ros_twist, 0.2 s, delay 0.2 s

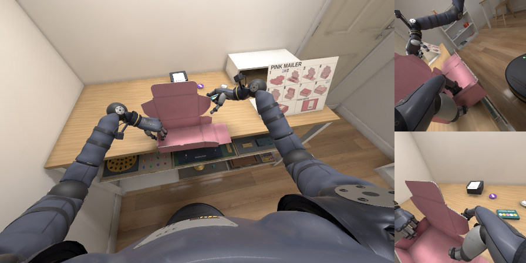R 579 -152 959, -20 71 -67, 97 22 -6, 64, tips 15 8 124, 24 86 126, 7 87 125, -10 40 66, -21 39 60. L 511 115 848, -1 -9 -100, 10 99 -9, 16, tips 15 -31 125, 23 -62 126, 6 -62 126, -10 -41 65, -21 -39 59. Base. Head -10 55. Camera 122 -12 1412, 57 -10 -81, -18 -98 0

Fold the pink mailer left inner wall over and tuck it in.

right_twist: {linear: {x: 0.000, y: 0.000, z: 0.000}, angular: {x: 0.00, y: 0.00, z: 0.00}}
right_gripper: {position: 0.064}
right_thumb: {thumb_x: 0.000, thumb_y: 0.000, thumb_z: 0.000}
right_index: {index_x: 0.000, index_y: 0.000, index_z: 0.000}
right_middle: {middle_x: 0.000, middle_y: 0.000, middle_z: 0.000}
right_ring: {ring_x: 0.000, ring_y: 0.000, ring_z: 0.000}
right_little: {little_x: 0.000, little_y: 0.000, little_z: 0.000}
left_twist: {linear: {x: -0.002, y: 0.009, z: -0.010}, angular: {x: 0.00, y: 0.00, z: 0.00}}
left_gripper: {position: 0.004}
left_thumb: {thumb_x: 0.001, thumb_y: -0.034, thumb_z: 0.000}
left_index: {index_x: 0.005, index_y: 0.031, index_z: 0.000}
left_middle: {middle_x: 0.000, middle_y: 0.026, middle_z: -0.003}
left_ring: {ring_x: 0.000, ring_y: 0.000, ring_z: 0.000}
left_little: {little_x: 0.000, little_y: 0.000, little_z: 0.000}
cmd_vel: {linear: {x: 0.000, y: 0.000}, angular: {z: 0.00}}
head: {pan: 0.00, tilt: 0.00}
